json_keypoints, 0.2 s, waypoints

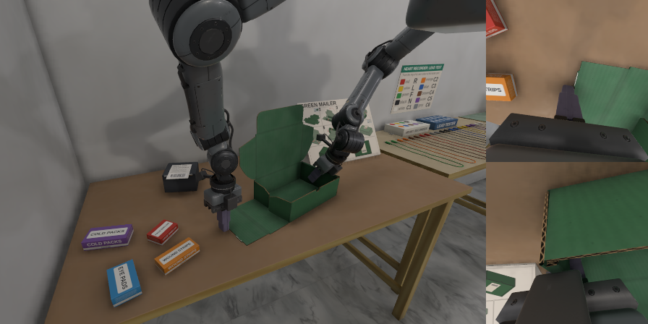R 330 -19 35, 54 -2 -84, 0 100 -2, 13. L 335 397 16, -1 4 -100, 0 -100 -4, 0. Base. Camera -126 685 461, 72 -56 -41, -62 -78 -1
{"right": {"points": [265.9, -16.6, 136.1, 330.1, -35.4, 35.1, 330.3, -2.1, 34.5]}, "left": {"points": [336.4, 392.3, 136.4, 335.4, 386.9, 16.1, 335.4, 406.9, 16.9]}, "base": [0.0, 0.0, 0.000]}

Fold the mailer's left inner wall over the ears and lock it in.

{"right": {"points": [259.5, -20.2, 126.6, 328.5, -32.9, 28.7, 328.3, -12.9, 28.0]}, "left": {"points": [333.9, 387.5, 131.7, 332.9, 382.1, 11.4, 332.9, 402.2, 12.2]}, "base": [0.0, 0.1, 0.000]}
